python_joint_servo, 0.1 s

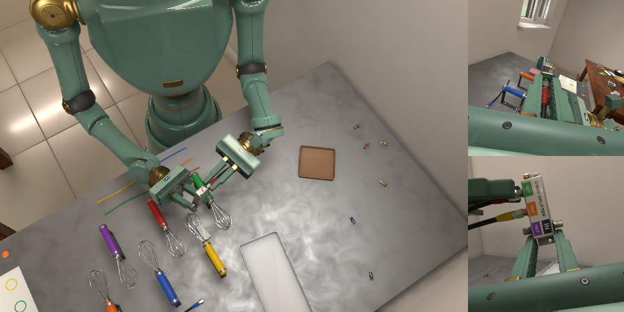R joints 18 10 -37 87 -6 20 2, 529 13 231, 72 63 31, 60 -78 18, 25. L joints 13 0 -3 112 85 -69 -27, 508 56 297, 58 -81 -3, -81 -58 10, 12. Torso joints 403. Base. Camera 896 43 1337, -40 7 -92, 19 98 0
right.servo_j([0.311, 0.178, -0.654, 1.512, -0.097, 0.351, 0.032])
right.gripper.move(0.025)
left.servo_j([0.232, -0.004, -0.052, 1.954, 1.483, -1.199, -0.468])
left.gripper.move(0.012)
torso.move(0.403)
base.move(0.000, 0.000, 0.000)

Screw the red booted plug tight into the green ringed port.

right.servo_j([0.309, 0.177, -0.653, 1.515, -0.093, 0.337, 0.036])
right.gripper.move(0.000)
left.servo_j([0.170, -0.049, -0.072, 2.010, 1.341, -1.092, -0.967])
left.gripper.move(0.008)
